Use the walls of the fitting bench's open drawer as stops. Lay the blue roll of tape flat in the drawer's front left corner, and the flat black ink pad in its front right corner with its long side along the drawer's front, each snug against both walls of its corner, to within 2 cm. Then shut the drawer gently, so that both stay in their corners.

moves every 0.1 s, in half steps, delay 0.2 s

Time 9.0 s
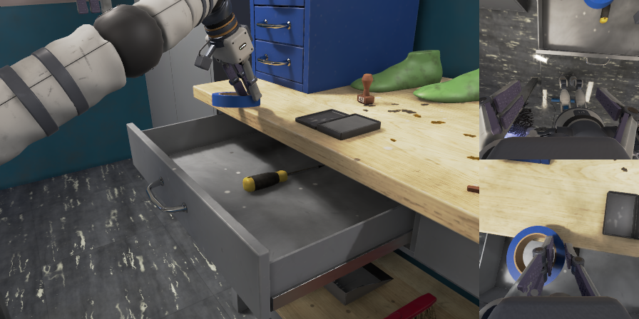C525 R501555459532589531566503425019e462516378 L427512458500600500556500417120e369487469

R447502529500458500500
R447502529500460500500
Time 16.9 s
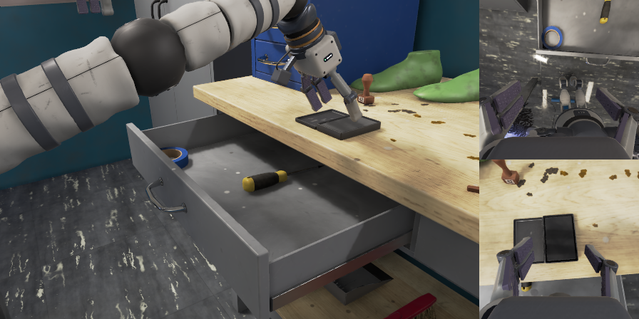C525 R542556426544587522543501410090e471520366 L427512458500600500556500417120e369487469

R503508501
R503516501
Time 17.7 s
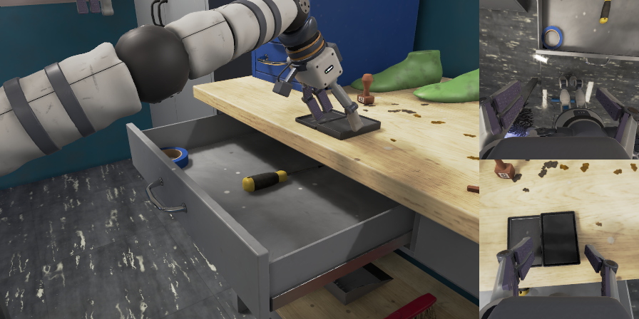C525 R544562426545587522543501410090e472522365 L427512458500600500556500417120e369487469

hold
R500500500500500500473
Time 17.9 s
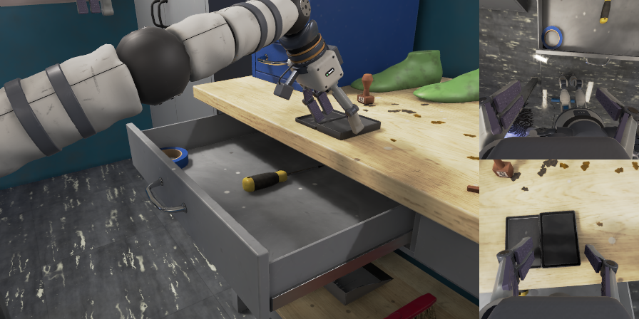C525 R544562426545587522543501410090e472522365 L427512458500600500556500417120e369487469

hold
hold
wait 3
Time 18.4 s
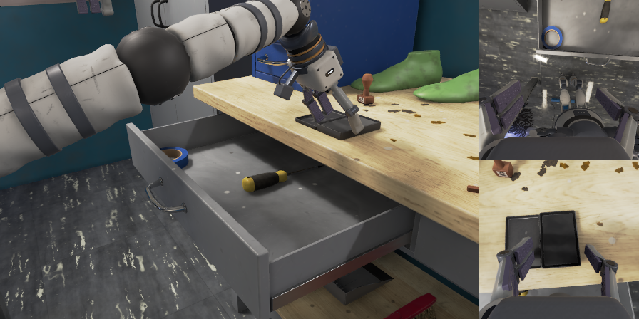C525 R544562426545587522543501410090e472522365 L427512458500600500556500417120e369487469

hold
hold
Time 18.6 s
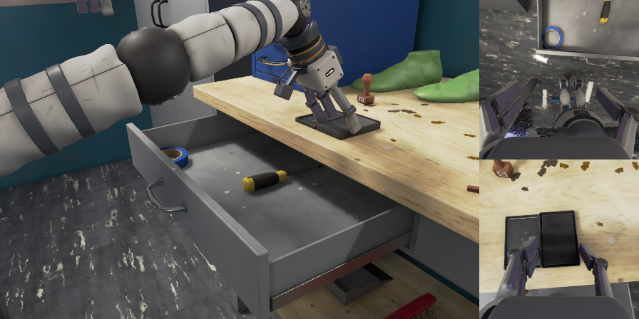C525 R544562426545587522543501410072e472522365 L427512458500600500556500417120e369487469

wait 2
R496484498
R491470494
R486464483e505482468
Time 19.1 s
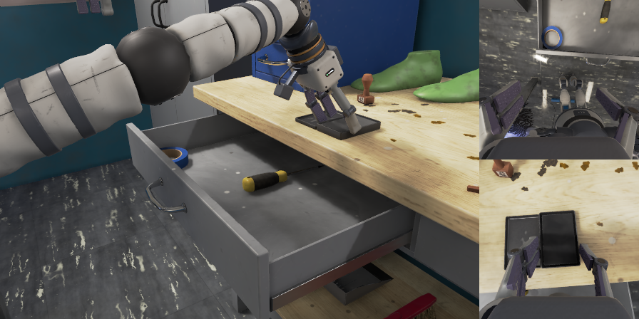C525 R544562426545587522543501410072e472522365 L427512458500600500556500417120e369487469

R478472466
R468482440
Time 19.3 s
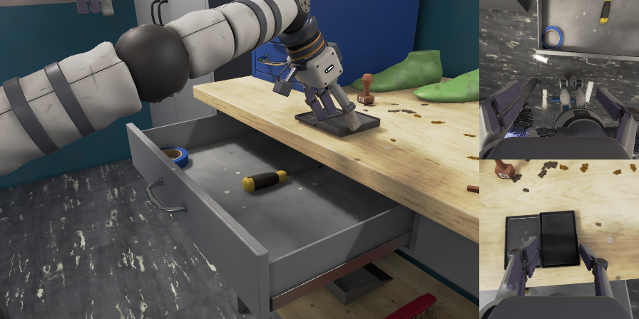C525 R543559426545587522543500410072e472520362 L427512458500600500556500417120e369487469

R457490416
R449496400
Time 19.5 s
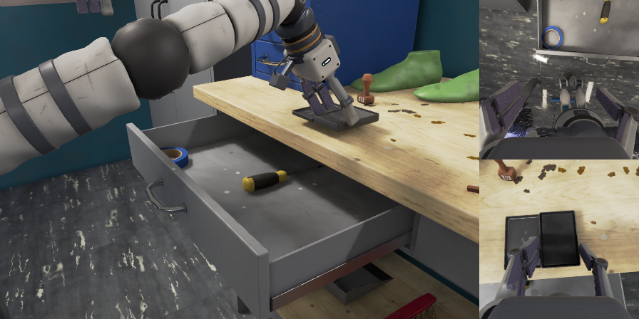C525 R540556422546586522543500410072e474517353 L427512458500600500556500417120e369487469

R445500393e499494367
R446500394e492504377
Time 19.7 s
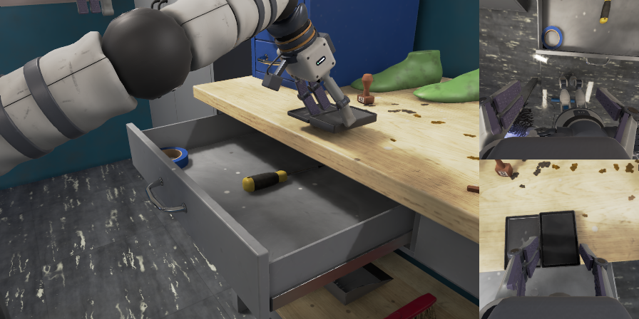C525 R537555416546586522543500410072e475516347 L427512458500600500556500417120e369487469

R447500393e484510384
R450506401e480516396
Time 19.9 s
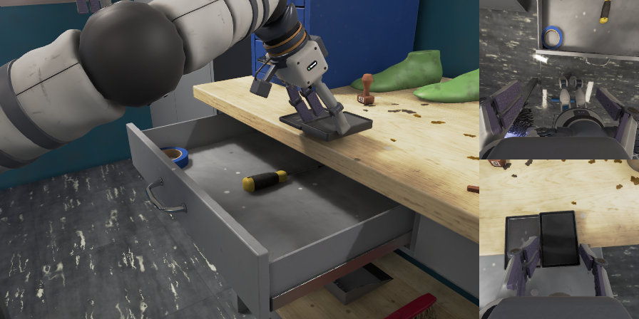C525 R532555406546586522543500410072e475515333 L427512458500600500556500417120e369487469

R457520411
R468544435
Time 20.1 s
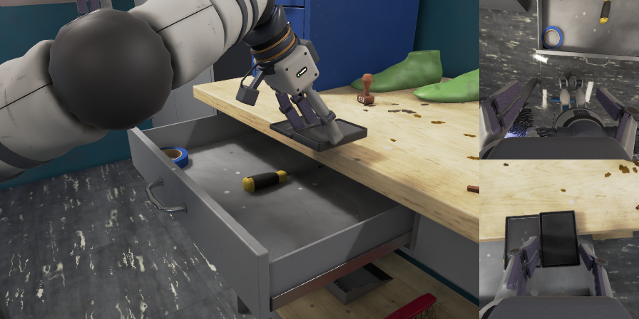C525 R526555393546586523543501410072e473517316 L427512458500600500556500417120e369487469

R480572458
R496592483
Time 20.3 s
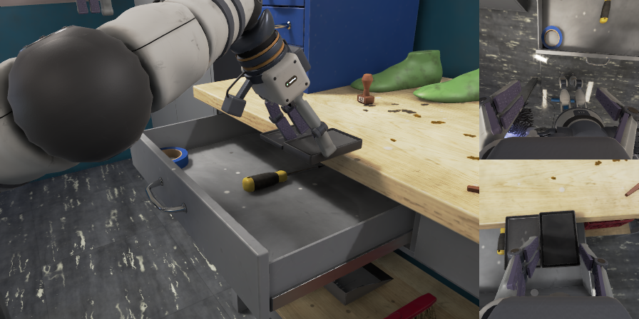C525 R522556387546586523543501410072e472518312 L427512458500600500556500417120e369487469

R511596502
R534582519
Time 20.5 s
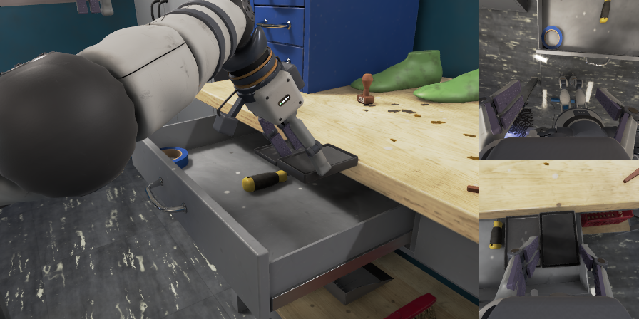C525 R520565382545586522543500410072e471523306 L427512458500600500556500417120e369487469

R549570528
R549566528
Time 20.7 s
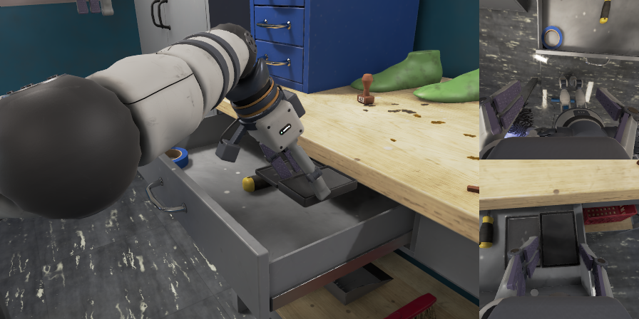C525 R522574382545587522543500410072e472525308 L427512458500600500556500417120e369487469

R536570522e519526533
R519574511e514532517
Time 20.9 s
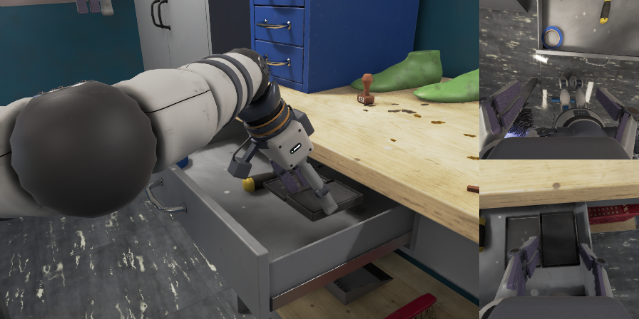C525 R526579384544587521543500410072e473525310 L427512458500600500556500417120e369487469

R508574505
R503558501
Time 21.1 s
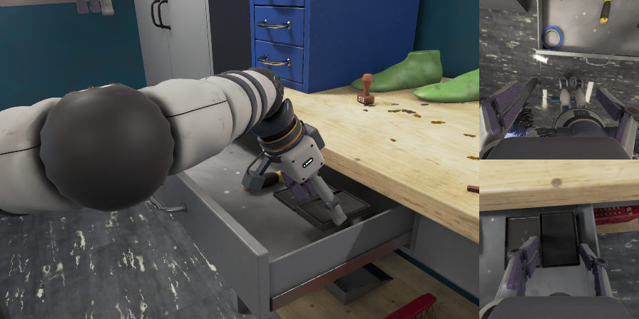C525 R529586387544587521543500410072e475527314 L427512458500600500556500417120e369487469

R500540500
R500524500
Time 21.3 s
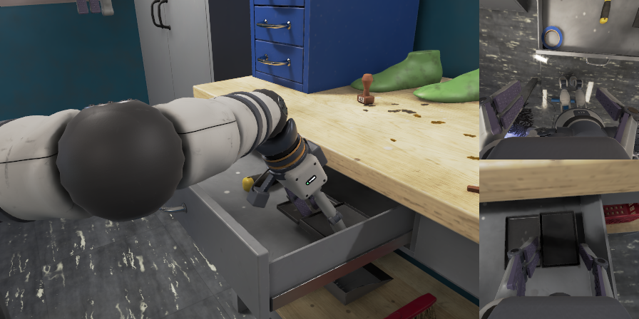C525 R530595387545587522543500410072e477531315 L427512458500600500556500417120e369487469

R500518500
R500510500
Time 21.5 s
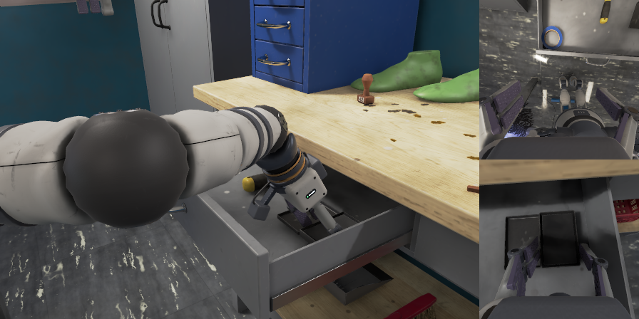C525 R530599387545587522543500410072e477532315 L427512458500600500556500417120e369487469

hold
hold
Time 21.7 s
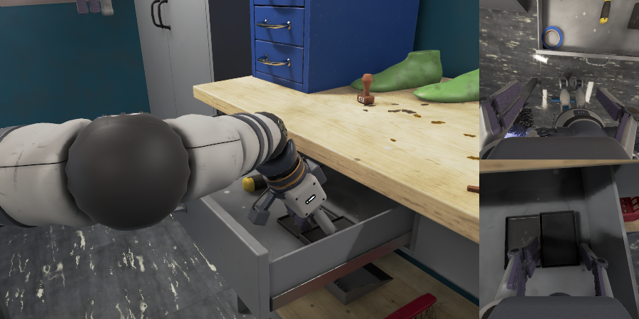C525 R530600387545587522543500410072e477532316 L427512458500600500556500417120e369487469

R500500500500500500510
R500500500500500500509
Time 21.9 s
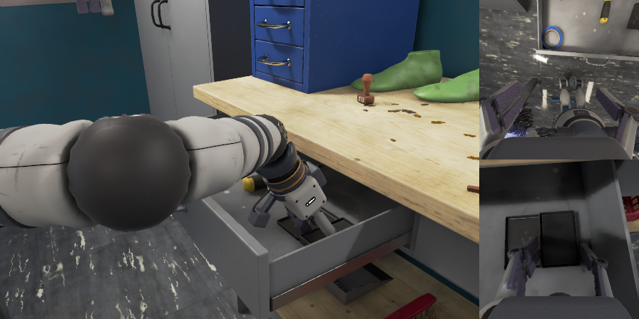C525 R530600387545587522543501410072e477533316 L427512458500600500556500417120e369487469

hold
hold
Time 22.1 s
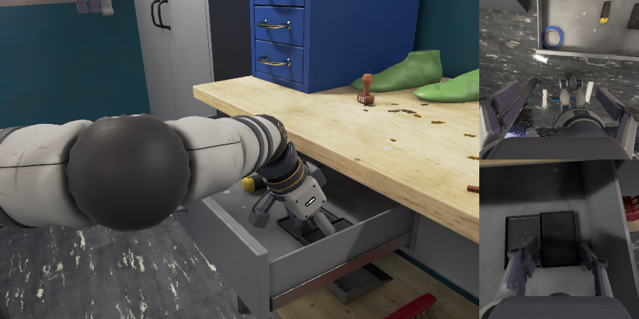C525 R530600387545587522543501410072e477533316 L427512458500600500556500417120e369487469

R500496500
R500482500
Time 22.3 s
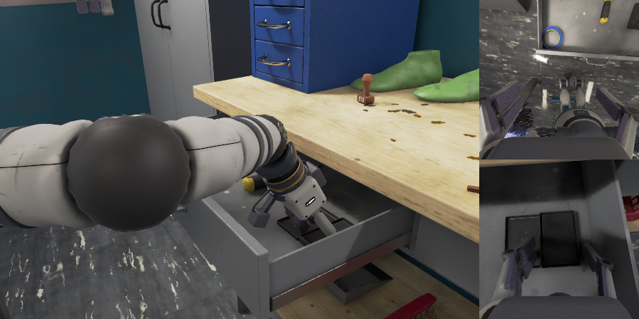C525 R530600387545587522543501410081e477533316 L427512458500600500556500417120e369487469

R499470503498500501460
R498470516497498507460
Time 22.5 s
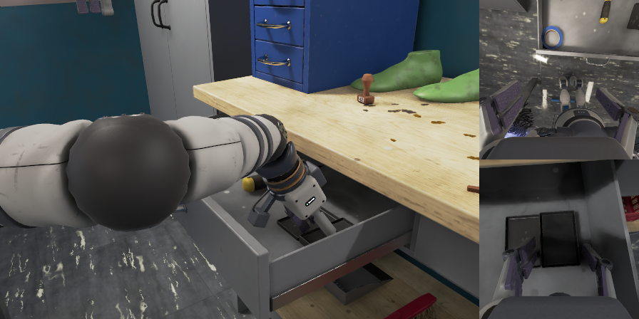C525 R530600387545587522543501410081e477533315 L427512458500600500556500417120e369487469

R495480532497496514464
R489492553495492522500
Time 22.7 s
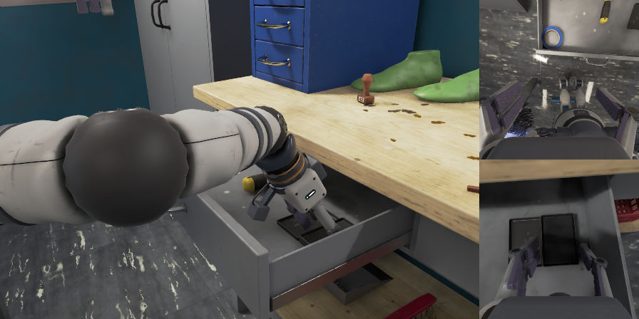C525 R530597387544587521543500410059e477531315 L427512458500600500556500417120e369487469

R485502565492490529500
R484506567494490530500
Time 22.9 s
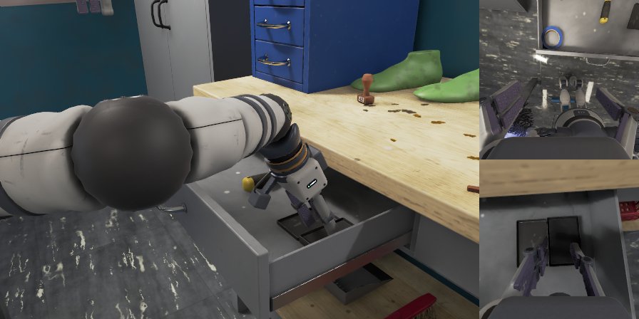C525 R530595391539589521545502411041e477530318 L427512458500600500556500417120e369487469

R487508556495492525500
R491512537498496516500
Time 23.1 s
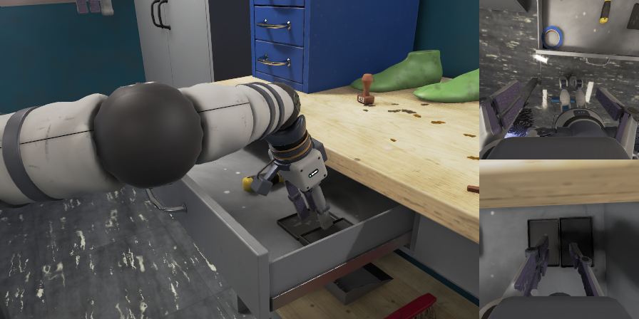C525 R528596399526594520548505412034e479529330 L427512458500600500556500417120e369487469

R493520519498498508500e504520524
R497524507
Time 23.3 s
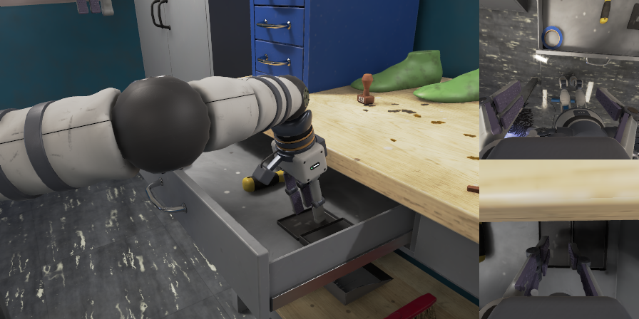C525 R527597404520596519549507413034e480530336 L427512458500600500556500417120e369487469

R500526500
hold
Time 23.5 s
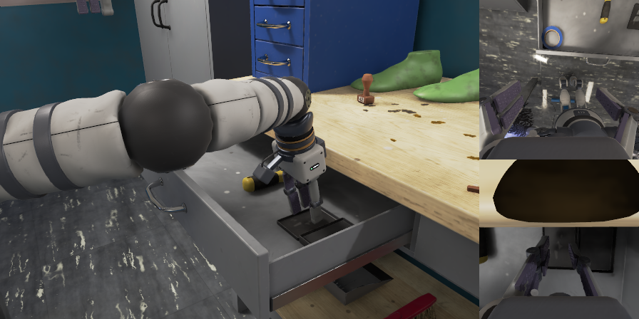C525 R526598404518597519549507413034e480531337 L427512458500600500556500417120e369487469

R500506500
R500500500
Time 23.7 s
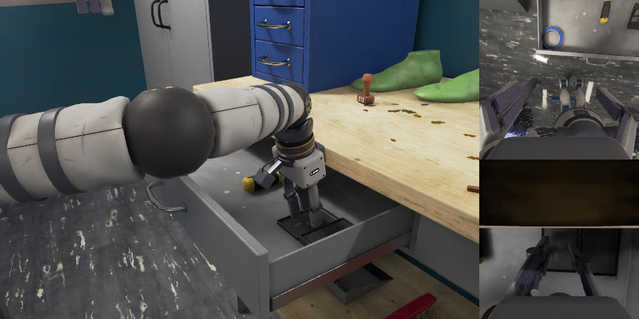C525 R526601404518597519550507413034e480533337 L427512458500600500556500417120e369487469

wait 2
R500502500
R500504500
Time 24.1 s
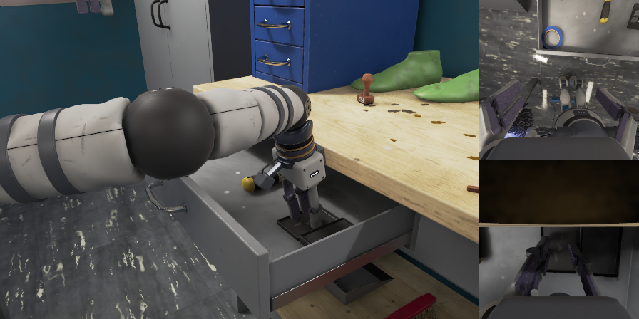C525 R526601404518596519549507413034e480533337 L427512458500600500556500417120e369487469

R500506500
R500508500
R500500500
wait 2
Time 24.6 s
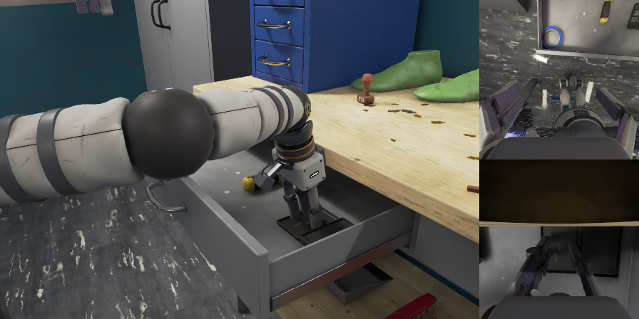C525 R526601404518596519549507413034e480533337 L427512458500600500556500417120e369487469

hold
hold
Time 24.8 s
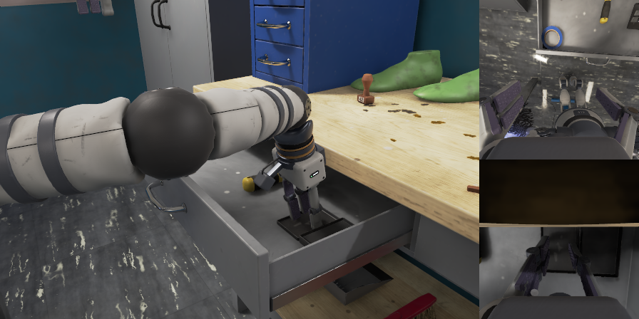C525 R526601404519596519549507413034e480533337 L427512458500600500556500417120e369487469

hold
R489502490494500506500
R478504481489500512500
R468506473480500518500
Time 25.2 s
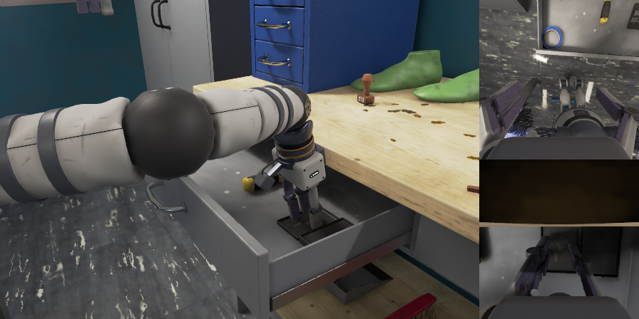C525 R526601404518597518549507413034e480533337 L427512458500600500556500417120e369487469

R464508471478498521500
R463506469478498521500
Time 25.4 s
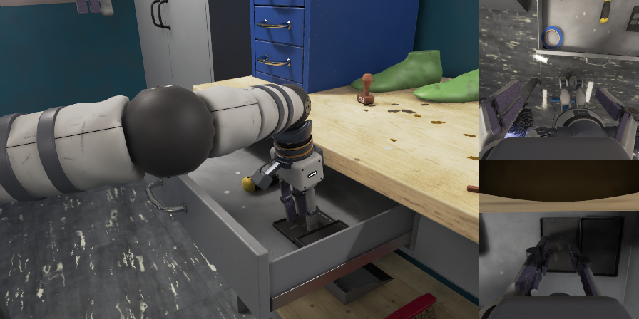C525 R523601401512598512549505413034e480533338 L427512458500600500556500417120e369487469

R463506469481498519500
R463506469
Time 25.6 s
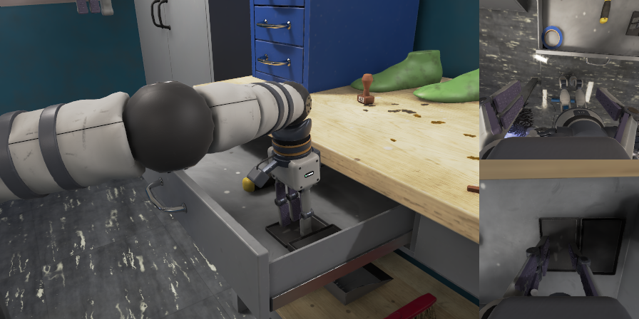C525 R519602398505600505550502413034e480532340 L427512458500600500556500417120e369487469

R463504469
R463504469498500501500e498498453
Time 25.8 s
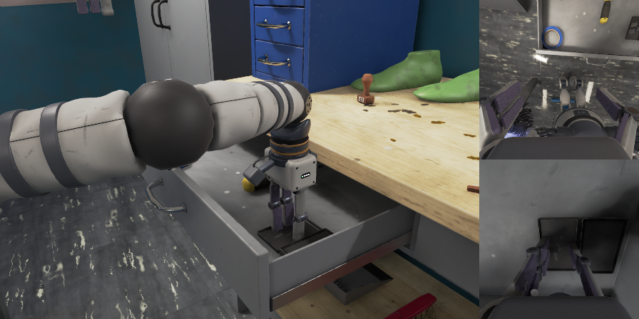C525 R516602396501600501550500413034e480532339 L427512458500600500556500417120e369487469

R463504469
R464504471
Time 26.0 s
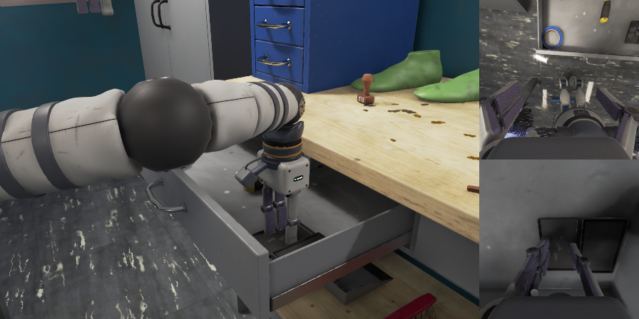C525 R512602393501600500550500413034e480531334 L427512458500600500556500417120e369487469

R463504469
R463504469
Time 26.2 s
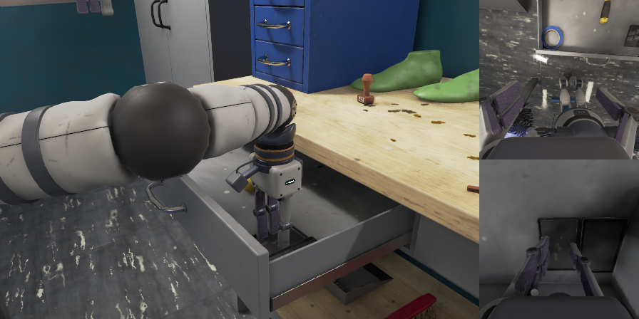C525 R509602390501600500550500413034e480530330 L427512458500600500556500417120e369487469

R463504469
R469504470
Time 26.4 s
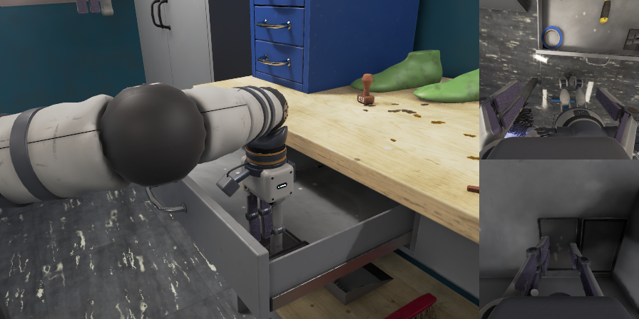C525 R506602388501600500550500413034e479530328 L427512458500600500556500417120e369487469

R475504473
R486504475
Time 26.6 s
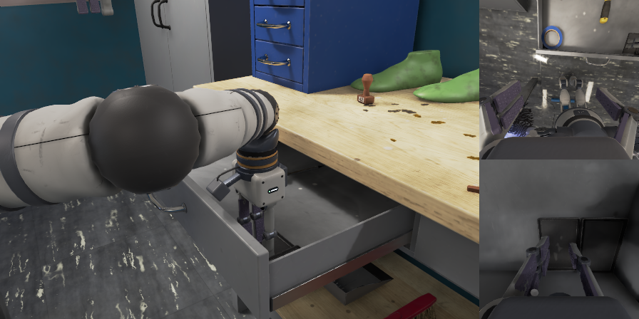C525 R502602384501600500550500413034e478529322 L427512458500600500556500417120e369487469

R496504479
R501504487
